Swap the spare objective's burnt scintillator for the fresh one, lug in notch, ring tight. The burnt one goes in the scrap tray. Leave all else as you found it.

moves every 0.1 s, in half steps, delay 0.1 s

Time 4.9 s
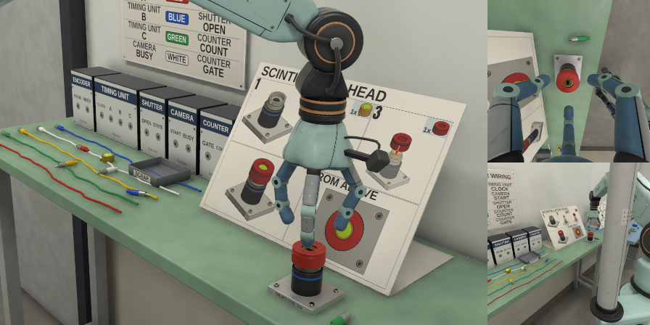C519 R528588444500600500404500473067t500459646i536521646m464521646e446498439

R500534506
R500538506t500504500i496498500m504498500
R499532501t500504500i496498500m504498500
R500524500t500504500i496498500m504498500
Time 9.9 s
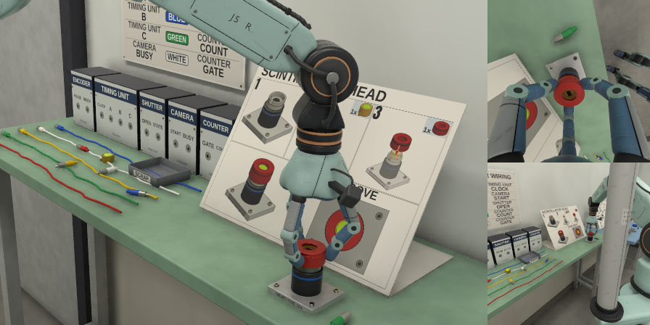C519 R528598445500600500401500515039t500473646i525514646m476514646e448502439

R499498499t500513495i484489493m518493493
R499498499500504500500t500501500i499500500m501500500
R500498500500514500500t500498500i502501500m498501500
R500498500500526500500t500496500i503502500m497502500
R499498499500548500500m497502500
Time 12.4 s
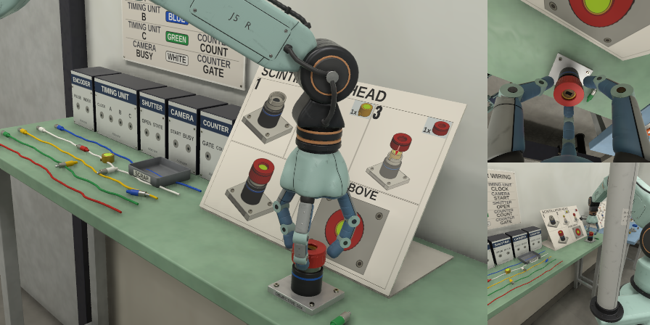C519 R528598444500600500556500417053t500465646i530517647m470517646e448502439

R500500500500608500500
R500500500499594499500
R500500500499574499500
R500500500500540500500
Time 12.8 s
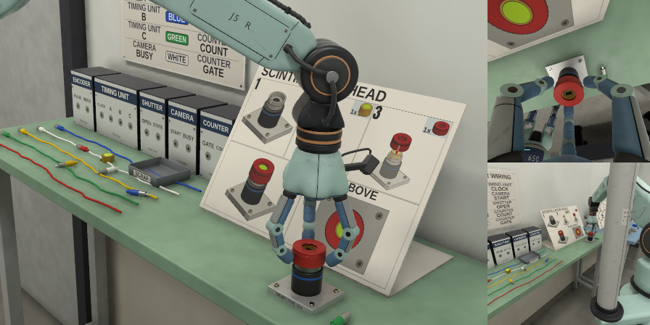C519 R528598444500600500487500401053t500465646i530517647m470517646e448502439

R500500500500514500500
hold
hold
Rt500504500i496498500m504498500
R500500500500498500500
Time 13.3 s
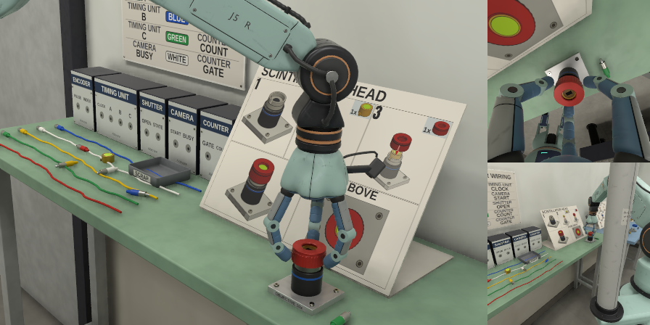C519 R528598444500600500475500403053t500465646i530517647m470517646e448502439

R500500500501496499500i496498500
R500500500501494499500t500503501i496498500m504498500
R500500500500486500500t500503501i496498500m499500500
R500500500500474500500t500504500i500500499m499500500
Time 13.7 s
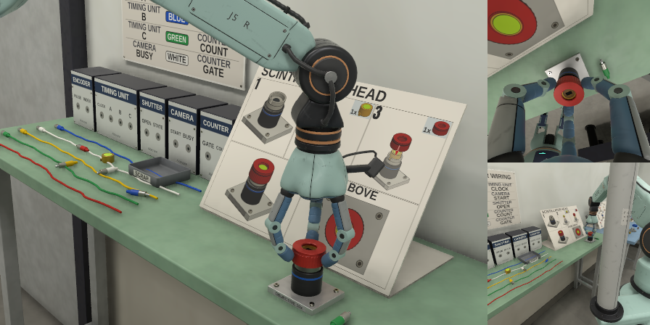C519 R528598444501600500477500403045t500469646i526515647m474515646e447501439

R500500500500448500500t500503499i496497499m505498499
R500500500500422500500t500508496i488492495m513493495
R499500499500404500500t500514494i481488491m520489491
R500500500500394500500t500516494i480488491m521488491
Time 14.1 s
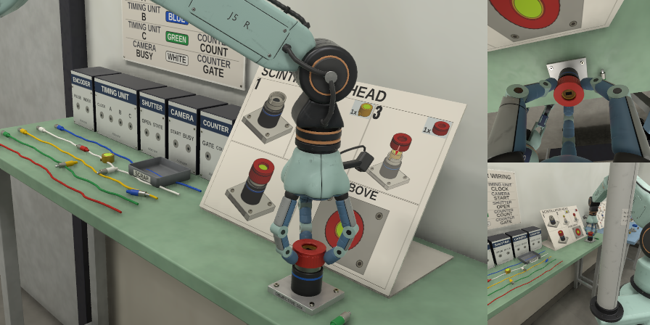C519 R528598444501600500514500401042t500471646i525515646m475514646e447501439

R500498500499392501500t500515494m519489491
R500498500499388501500
R500498500501388501500
R500498500501390501500
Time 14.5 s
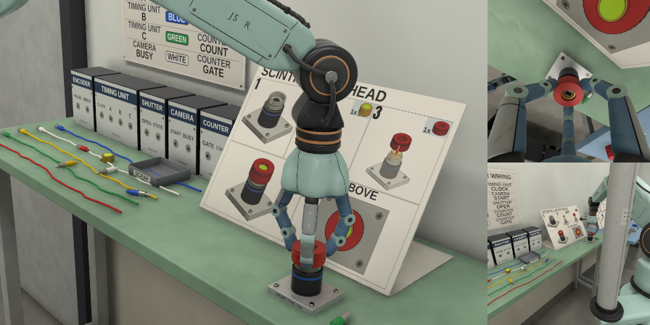C519 R528598444500600500582499442040t500472646i524514646m475513646e447502439

R500498500500390500500
R500498500500388500500
R500498500500390500500
R500498500500390500500
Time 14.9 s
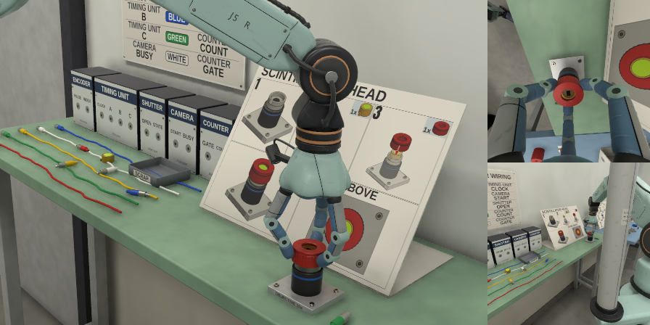C519 R528598444500600500598500521040t500472646i524514646m475513646e447502439

R500498500500388500500
R500498500500388500500
R500498500500388500500
R500498500500390500500
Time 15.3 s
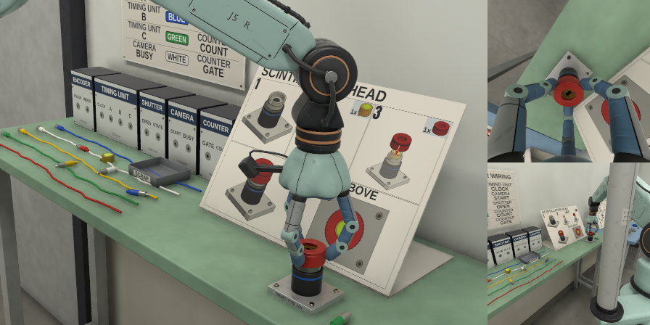C519 R528598444500600500551500586040t500472646i524514646m475513646e447501439

R500498500500390500500
R500498500500390500500
R500498500500388500500i482488491m520490491
R500498500500388500500
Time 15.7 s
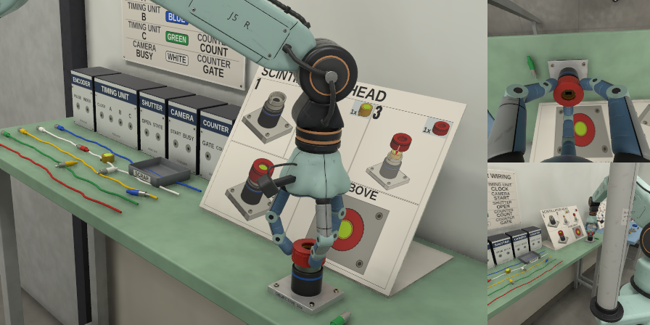C519 R528598444500600500471500596040t500472646i524514646m475513646e447501439

R500498500500392500500
R500498500500394500500
R500498500500414500500
R500498500500438500500
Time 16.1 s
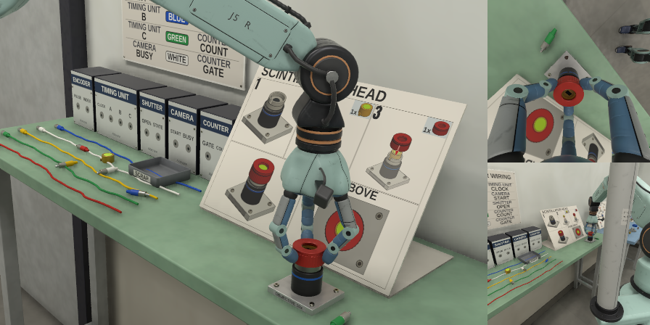C519 R528598444500600500410500543040t500472646i524513646m476514646e448502439

R500498500500464500500
hold
hold
hold
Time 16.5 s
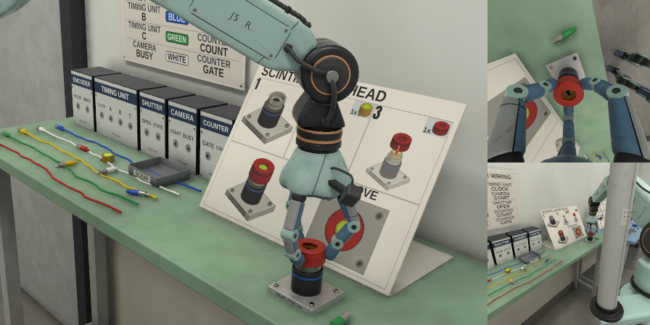C519 R528598444500600500401500515040t500472646i524513646m476514646e448502439

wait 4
R499496501t500508497i490494496m510494496
R499496501500504500500t500499500i499500500m501500500
R500496500500514500500t500498500i502501500m498501500
R500498500500526500500t500496500i503502500m496502500
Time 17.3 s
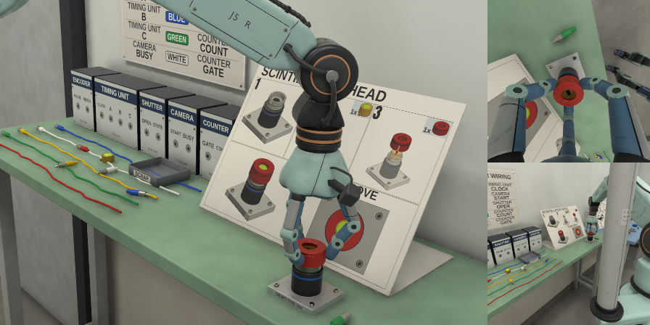C519 R528598444500600500401500516041t500471646i525513646m475514646e447501439

R500498500500548500500i503502500
R500500500500570500500i502502500
R500500500500590500500t500499500i502502500m498501500
R500500500500602500500t500499500i502502500m498501500
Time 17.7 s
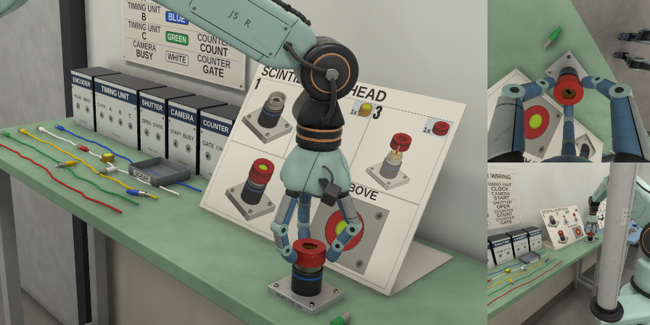C519 R528597444500600500413500549049t500467646i528515646m472516646e447501439

R500500500500610500500t500498500
R500500500500608500500
R500500500500612500500m499501500
R500500500500614500500
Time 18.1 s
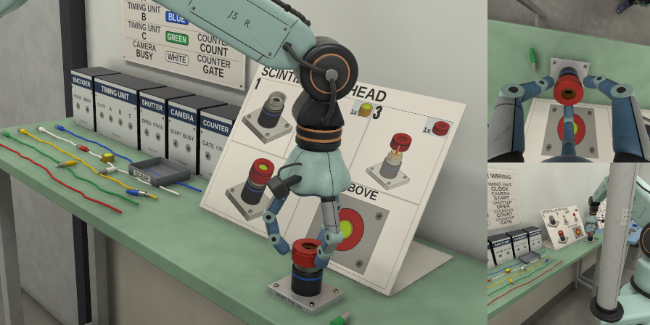C519 R528597444500600501473499596053t500465646i530517646m470517646e447501439

R500500500499610501500
R500500500499608501500
R500502500500610500500
R500500500500610500500
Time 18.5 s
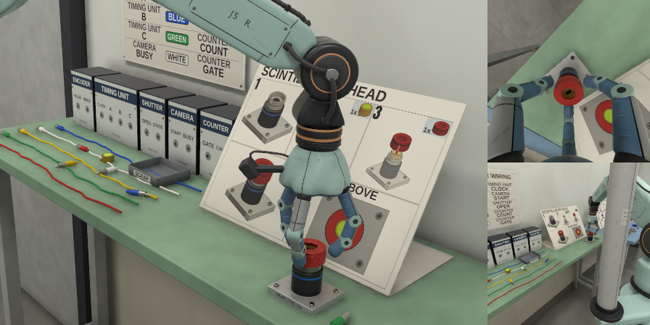C519 R528597444500600500554500584054t500465646i530517646m470518646e447501439

R500500500500612500500
R500500500500610500500
R500500500500610500500
R500500500500610500500
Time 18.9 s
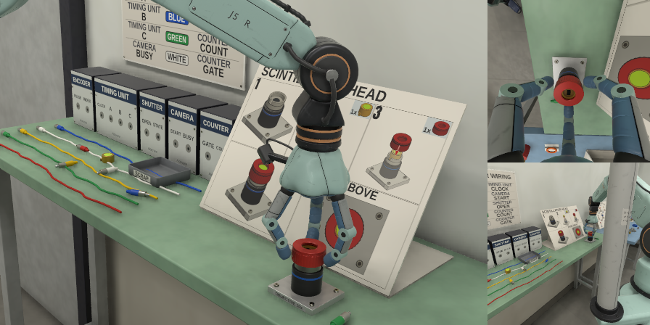C519 R528597444500600500599500517054t500465646i530517646m469518646e447501439

R500500500499612499500
R500500500499610499500
R500500500500610500500
R500500500500610500500
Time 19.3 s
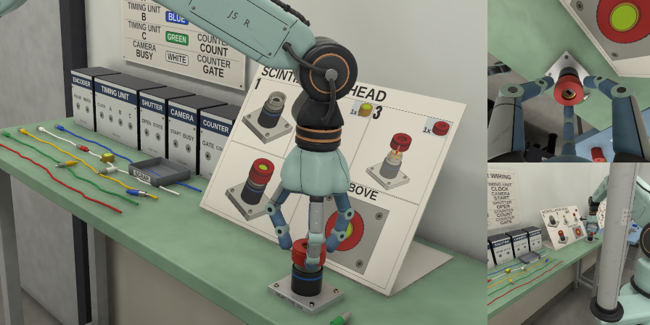C519 R528597444500600500579500439054t500465646i530517646m469518646e447501439

R500500500500612500500
R500500500500608500500
R500500500500594500500
R500500500500572500500
